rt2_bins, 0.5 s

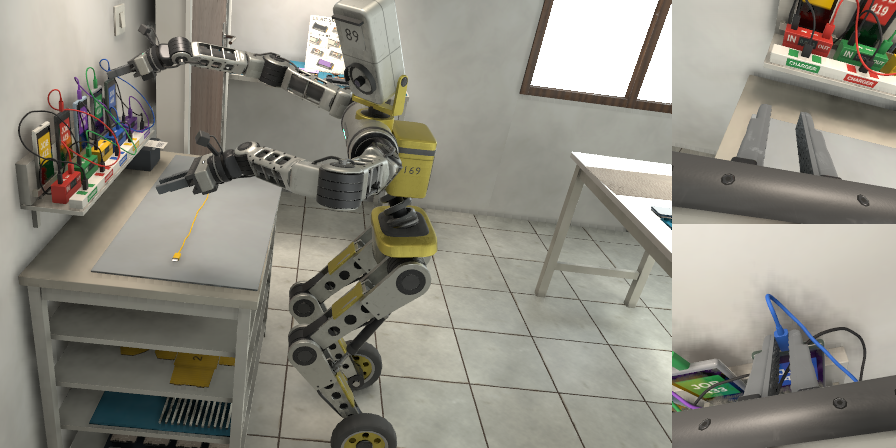R 772 -219 331, 91 -5 -42, -5 -100 0, 11. L 535 268 217, 91 -2 -42, -2 -100 0, 26. Base. Camera 291 1526 792, -11 -89 -45, -99 6 13

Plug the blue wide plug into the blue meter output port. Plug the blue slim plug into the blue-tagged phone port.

0 127 128 116 128 131 128 254 128 128 128 128 128 128 195 128 128 128
